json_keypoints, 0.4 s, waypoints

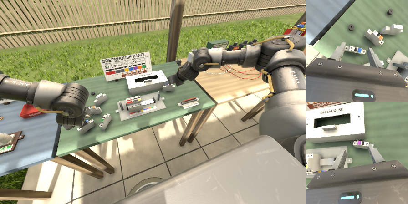R 636 -341 980, 63 8 -77, 11 -99 0, 66. L 539 213 966, 54 27 -80, 44 -90 0, 66. Base. Head -20 49. Camera 123 -27 1454, 62 -23 -75, -35 -94 0
{"right": {"points": [560.0, -350.2, 1072.5, 630.9, -298.4, 980.1, 640.7, -383.8, 979.8]}, "left": {"points": [474.1, 180.7, 1061.9, 557.9, 174.2, 966.1, 520.0, 251.2, 966.1]}, "base": [0.0, 0.0, 0.000], "head": [-0.353, 0.854]}

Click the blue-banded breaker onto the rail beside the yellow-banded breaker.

{"right": {"points": [581.3, -331.0, 1057.6, 666.3, -311.4, 964.7, 641.9, -393.8, 964.7]}, "left": {"points": [473.8, 181.2, 1062.1, 557.2, 174.2, 966.0, 519.4, 251.2, 965.9]}}
